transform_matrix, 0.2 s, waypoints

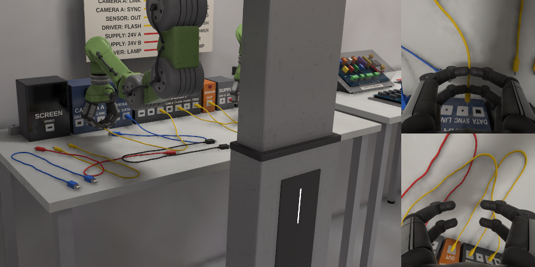R 439 -351 75, 1 0 -100, -42 91 0, 40, tips 18 -28 131, 18 28 130, -18 28 131, -18 -28 131. L 533 183 43, 0 0 -100, -4 100 0, 0, tips 18 8 131, 18 -5 132, -18 -8 130, -18 9 130. Base. Camera -963 904 551, 76 -57 -30, -60 -80 2
right matrix: -0.909 -0.417 0.005 0.439 -0.417 0.909 0.004 -0.351 -0.006 0.002 -1.000 0.075; gripper: 0.040; thumb: 0.018 -0.028 0.131; index: 0.018 0.028 0.130; middle: -0.018 0.028 0.131; ring: -0.018 -0.028 0.131
left matrix: -0.999 -0.043 0.001 0.533 -0.043 0.999 0.003 0.183 -0.001 0.003 -1.000 0.043; gripper: 0.000; thumb: 0.018 0.008 0.131; index: 0.018 -0.005 0.132; middle: -0.018 -0.008 0.130; ring: -0.018 0.009 0.130
base: 0.000 0.000 0.000

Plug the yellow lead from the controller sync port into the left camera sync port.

right matrix: -0.909 -0.417 0.005 0.439 -0.417 0.909 0.006 -0.351 -0.007 0.003 -1.000 0.074; gripper: 0.041
left matrix: -1.000 0.009 0.024 0.547 0.009 1.000 -0.004 0.176 -0.024 -0.004 -1.000 0.038; gripper: 0.001; thumb: 0.018 0.002 0.127; index: 0.018 0.004 0.126; middle: -0.018 -0.002 0.127; ring: -0.018 0.003 0.126
